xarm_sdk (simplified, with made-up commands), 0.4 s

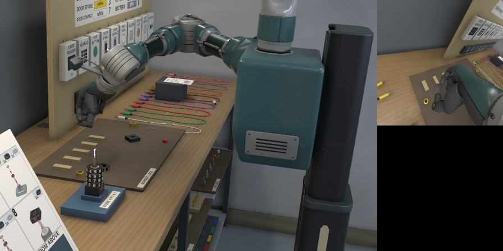R 530 -136 145, 20 17 -96, 62 -78 0, 16, tips 17 22 107, 18 62 108, 7 44 65, -10 42 58, -22 41 53. Base. Camera 16 1088 605, 17 -93 -32, -98 -20 6
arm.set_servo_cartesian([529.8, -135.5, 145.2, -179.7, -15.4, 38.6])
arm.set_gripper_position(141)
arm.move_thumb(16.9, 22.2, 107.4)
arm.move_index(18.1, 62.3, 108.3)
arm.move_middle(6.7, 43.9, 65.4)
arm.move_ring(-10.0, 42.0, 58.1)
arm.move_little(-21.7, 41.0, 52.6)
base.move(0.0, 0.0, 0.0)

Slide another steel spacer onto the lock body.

arm.set_servo_cartesian([480.8, -53.7, 160.8, -179.6, -15.0, 52.5])
arm.set_gripper_position(113)
arm.move_thumb(15.9, 23.2, 105.4)
arm.move_index(18.1, 58.3, 106.3)
arm.move_middle(6.7, 43.9, 66.9)
arm.move_ring(-10.0, 42.1, 58.9)
arm.move_little(-21.1, 41.0, 53.1)
base.move(-0.1, -0.1, 0.0)
